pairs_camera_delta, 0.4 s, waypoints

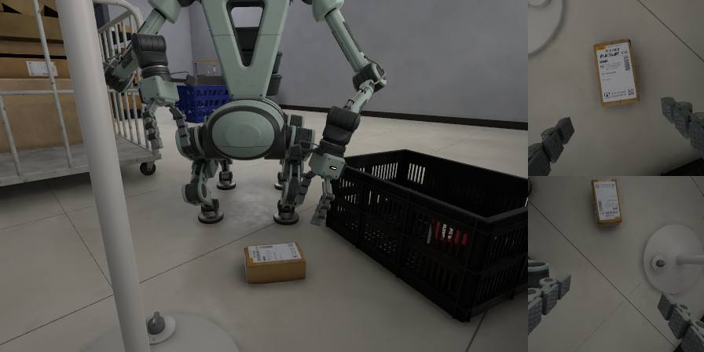R -221 -69 709, 20 97 10, -23 15 -96, 116. L 106 93 735, -32 92 24, -19 -31 93, 116. Camera 487, -1 -95 -31

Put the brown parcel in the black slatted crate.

R: position x=+0 y=+0 z=+0 | L: position x=-90 y=+92 z=+23 rotation rx=-0.7 ry=+3.7 rz=+2.0
